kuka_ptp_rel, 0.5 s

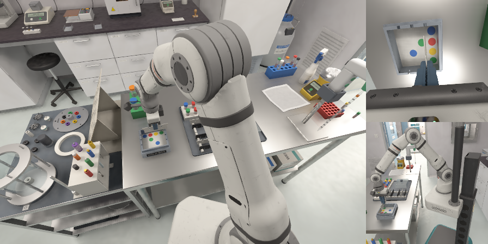R joints -48 32 104 0 44 110, 417 393 101, 1 0 -100, 89 46 0, 1. Torso joints 554. Base. Head 13 51. Camera -2 168 700, 61 14 -78, 23 -97 0

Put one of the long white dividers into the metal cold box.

PTP_REL {A1 -1.30, A2 0.82, A3 -1.52, A4 -0.03, A5 0.72, A6 1.32}
GRIP(0.4)
